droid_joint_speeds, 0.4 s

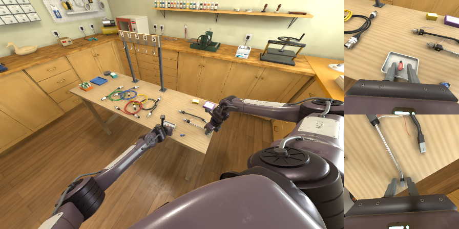R joints 45 84 -72 95 -55 -7 -88, 406 -474 15, 14 2 -99, 10 -99 -1, 29. L joints 47 -7 -80 53 -10 -29 -122, 575 -247 21, 56 -53 -64, -68 -73 0, 30. Torso joints 759. Camera 126 -42 670, 60 -32 -73, -47 -88 0

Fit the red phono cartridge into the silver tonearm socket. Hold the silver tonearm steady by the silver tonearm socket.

[-0.01, 0.00, -0.01, 0.00, 0.01, -0.02, 0.00, 1.00, 0.00, 0.00, 0.00, 0.00, -0.01, 0.00, 0.00, 1.00, 0.000]
